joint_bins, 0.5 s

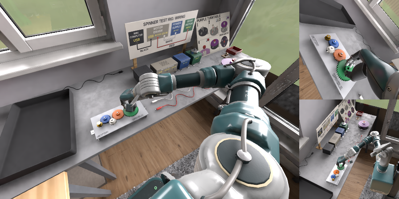R joints 77 73 -88 132 -126 55 -135, 447 -169 81, 1 0 -100, 92 40 1, 14, tips 14 31 125, 23 59 126, 7 61 126, -10 43 56, -22 41 51. Torso joints 612. Base. Camera 115 -50 555, 52 -38 -77, -59 -81 0

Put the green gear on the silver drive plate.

119 126 124 126 115 122 133 0 128 128 128 128 128 128 128 128 128 128 128 128 128 128 128 128 128 128 128
